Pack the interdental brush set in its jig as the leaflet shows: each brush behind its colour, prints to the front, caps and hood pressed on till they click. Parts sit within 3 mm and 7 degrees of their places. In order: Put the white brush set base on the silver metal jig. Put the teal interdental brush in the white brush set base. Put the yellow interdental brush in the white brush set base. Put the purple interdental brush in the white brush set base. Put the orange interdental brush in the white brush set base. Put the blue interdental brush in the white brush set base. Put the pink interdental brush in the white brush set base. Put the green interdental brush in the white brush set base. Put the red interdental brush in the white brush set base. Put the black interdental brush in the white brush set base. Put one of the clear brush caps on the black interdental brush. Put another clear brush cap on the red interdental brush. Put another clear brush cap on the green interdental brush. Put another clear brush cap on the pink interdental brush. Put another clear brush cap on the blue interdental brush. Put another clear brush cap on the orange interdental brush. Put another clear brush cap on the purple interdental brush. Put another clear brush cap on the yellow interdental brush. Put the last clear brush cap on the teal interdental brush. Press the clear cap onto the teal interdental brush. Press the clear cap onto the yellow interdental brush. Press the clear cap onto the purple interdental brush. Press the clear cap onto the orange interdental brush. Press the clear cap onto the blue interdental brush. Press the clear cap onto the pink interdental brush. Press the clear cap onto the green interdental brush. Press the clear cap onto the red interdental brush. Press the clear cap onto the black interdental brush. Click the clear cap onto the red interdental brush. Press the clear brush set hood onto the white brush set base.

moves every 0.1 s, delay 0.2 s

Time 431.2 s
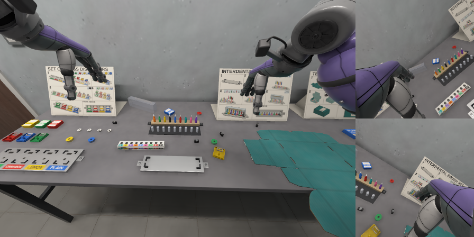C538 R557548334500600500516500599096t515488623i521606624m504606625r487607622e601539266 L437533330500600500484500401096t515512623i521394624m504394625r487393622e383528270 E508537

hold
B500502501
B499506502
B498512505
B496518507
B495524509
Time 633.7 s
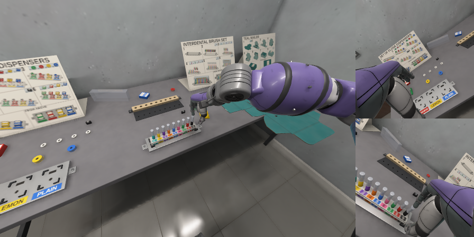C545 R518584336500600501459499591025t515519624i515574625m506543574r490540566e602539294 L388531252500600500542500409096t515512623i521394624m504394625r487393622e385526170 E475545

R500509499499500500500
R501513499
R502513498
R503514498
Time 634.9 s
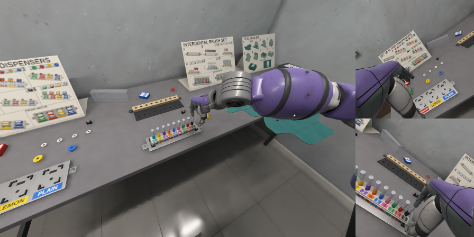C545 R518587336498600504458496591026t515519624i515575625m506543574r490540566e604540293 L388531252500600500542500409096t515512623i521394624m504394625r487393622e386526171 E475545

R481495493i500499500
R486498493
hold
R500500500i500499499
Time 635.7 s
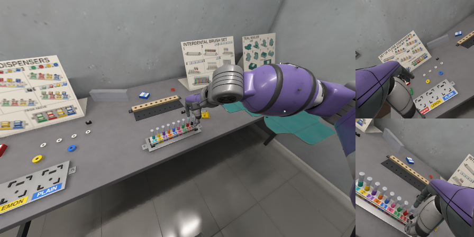C545 R513584334500600500459500591025t515519624i515575625m506543574r490540566e598542298 L388531252500600500542500409096t515512623i521394624m504394625r487393622e385526170 E475545

R501505500
R501506500
R501509499500499500500e503498498
R502513498
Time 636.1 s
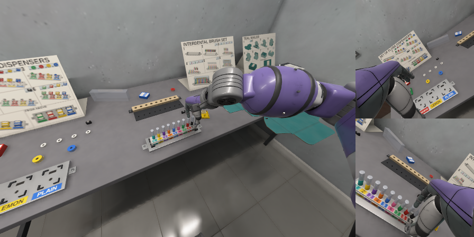C545 R513586334500600500459500591025t515519624i515575625m506543574r490540566e598542298 L388531252500600500542500409096t515512623i521394624m504394625r487393622e385526170 E475545

R503515498i500500501
R504516498
R504516498
R504517498i500500501
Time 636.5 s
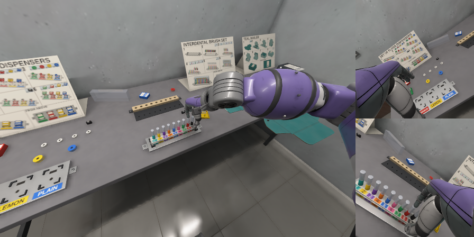C545 R513587334498600503458496591025t515519624i515575625m506543574r490540566e599542298 L388531252500600500542500409096t515512623i521394624m504394625r487393622e386526171 E475545

R505517498i500500501
R505514498
R502504499
R500494501i500499501
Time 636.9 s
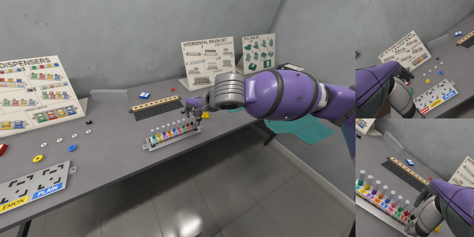C545 R513587334497600504458495590026t515519624i515576625m506543574r490540566e600542297 L388531252500600500542500409096t515512623i521394624m504394625r487393622e386526171 E475545

R499490501i500498501
R499490500i500499500
R499495500
Ri500500499
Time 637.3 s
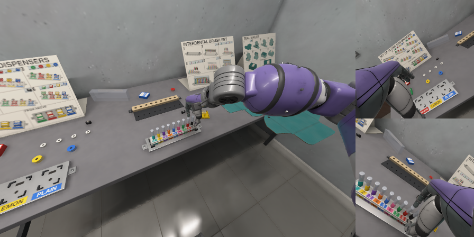C545 R513584334500600500458500591025t515519624i515575626m506543574r490540566e599541297 L388531252500600500542500409096t515512623i521394624m504394625r487393622e385526170 E475545

hold
hold
R500495500
R500490500
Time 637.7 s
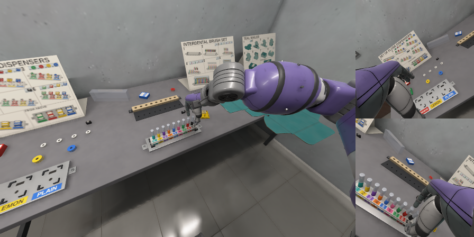C545 R513583334500600500458500591025t515519624i515575625m506543574r490540566e598541298 L388531252500600500542500409096t515512623i521394624m504394625r487393622e385526170 E475545

R500488500
R500491499
R500494500
R500498500
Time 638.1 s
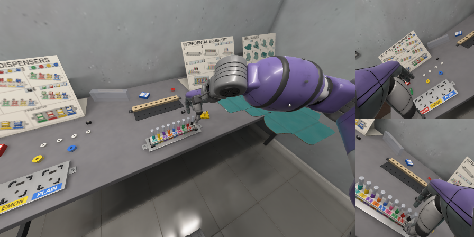C545 R513579334500600500458500591025t515519624i515575625m506543574r490540566e598540299 L388531252500600500542500409096t515512623i521394624m504394625r487393622e385526170 E475545

hold
hold
B504500504
B515502517
B529506535
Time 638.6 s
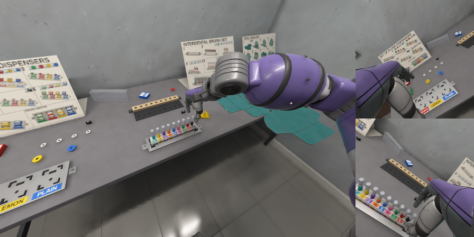C545 R513578334500600500458500591025t515519624i515575625m506543574r490540566e598540299 L388531252500600500542500409096t515512623i521394624m504394625r487393622e385526170 E475545

B543509552
B550511560
B554512564
B550511559
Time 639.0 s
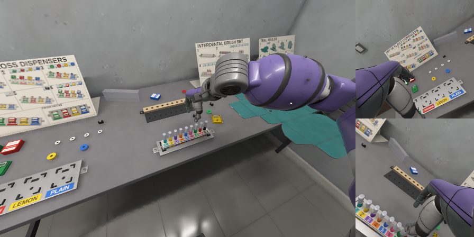C545 R513578334500600500458500591025t515519624i515575625m506543574r490540566e598540299 L388531252500600500542500409096t515512623i521394624m504394625r487393622e385526170 E474545

B542509550
B527506534
B512503516
hold
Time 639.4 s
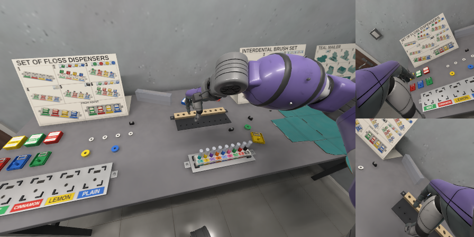C545 R513579334500600499458501591025t515519624i515575625m506543574r490540566e599540298 L388531252500600500542500409096t515512623i521394624m504394625r487393622e386526169 E475545

hold
hold
hold
hold
